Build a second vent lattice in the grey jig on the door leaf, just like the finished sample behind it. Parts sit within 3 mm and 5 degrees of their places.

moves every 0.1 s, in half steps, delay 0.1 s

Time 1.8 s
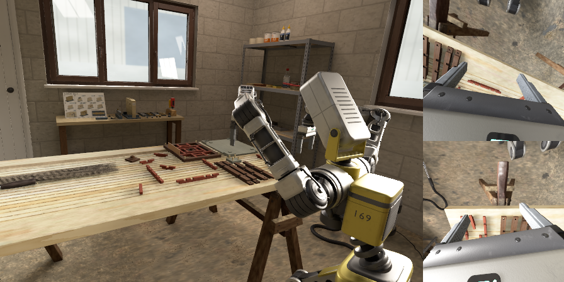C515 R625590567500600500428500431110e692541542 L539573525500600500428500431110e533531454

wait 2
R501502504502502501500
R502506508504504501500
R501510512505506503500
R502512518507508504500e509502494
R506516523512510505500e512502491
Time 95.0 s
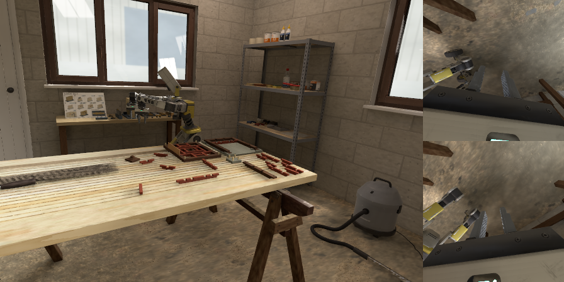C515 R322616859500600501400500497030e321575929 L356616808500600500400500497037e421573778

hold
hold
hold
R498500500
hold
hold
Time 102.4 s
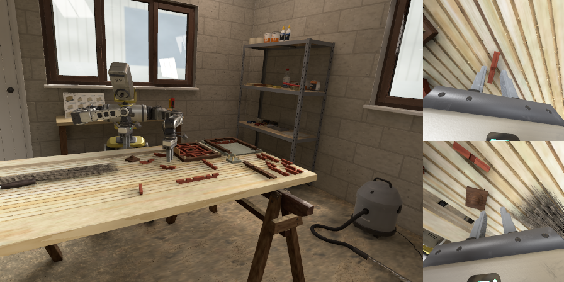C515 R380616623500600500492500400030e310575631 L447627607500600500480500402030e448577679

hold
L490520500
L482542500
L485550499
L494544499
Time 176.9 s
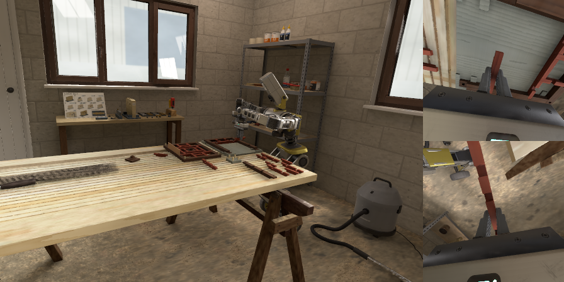C515 R568615840500600500404500472013e600580901 L559620727500600500447500585013e604574672

L435508588
L435510588500502502500
L435512588
L435518588500502502500
L440522583
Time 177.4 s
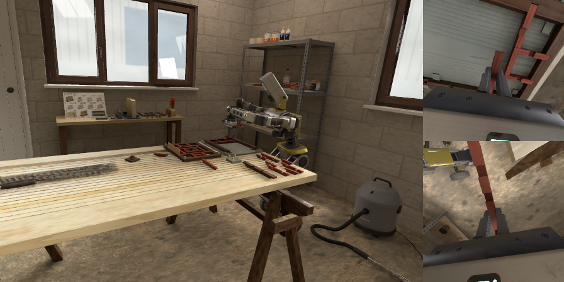C515 R568615840500600500404500472013e600580901 L540623754501600500449501586013e586575703

L454522563
L467518541
L482510519
hold
hold
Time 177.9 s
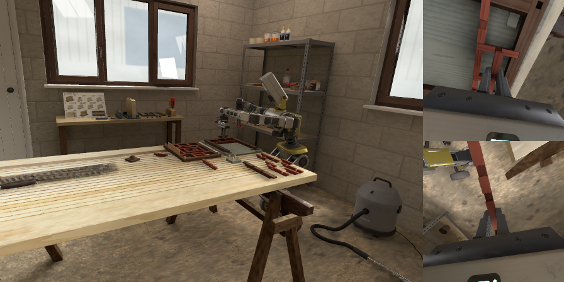C515 R568615840500600500404500472013e600580901 L531627767500600500449500586013e583577717

hold
hold
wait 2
L500512500
L500526500
L500530500
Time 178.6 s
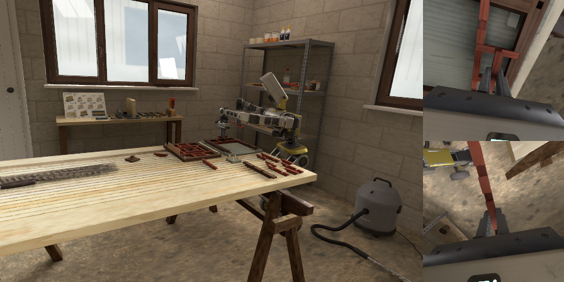C515 R568615840500600500404500472013e600580901 L531629766500600500449500586013e583577716

L500526500
L500522500
L500518500
L500516500
L500516500
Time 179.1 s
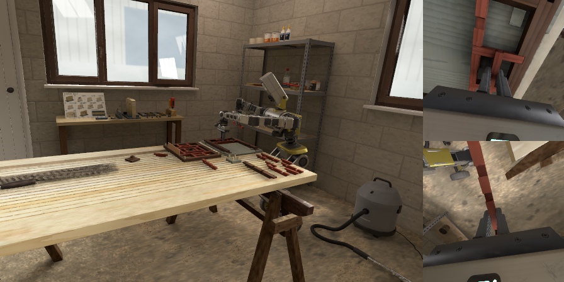C515 R568615840500600500404500472013e600580901 L531635766500600500449500586013e583581716

hold
hold
hold
L500502500500500500527
hold
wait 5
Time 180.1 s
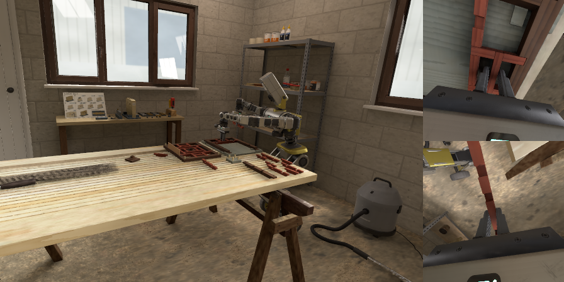C515 R568615840500600500404500472013e600580901 L531637766500600500449500586036e583582716

L500500500
L500488500
L500464500
L504444484500494500500
L512436458500484500500
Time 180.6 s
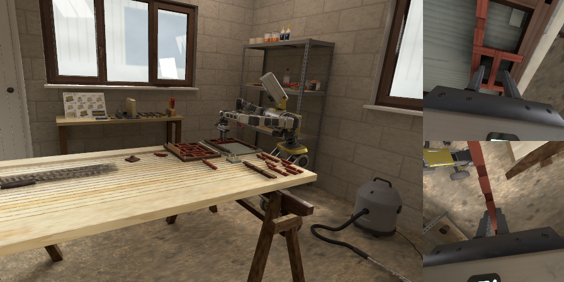C515 R568615840500600500404500472013e600580901 L531632766500600500449500586040e583580716

L520446431500476500500
L528468413502472500500
L531488402502472500500
L533498399500472500500
L533500401500470498500
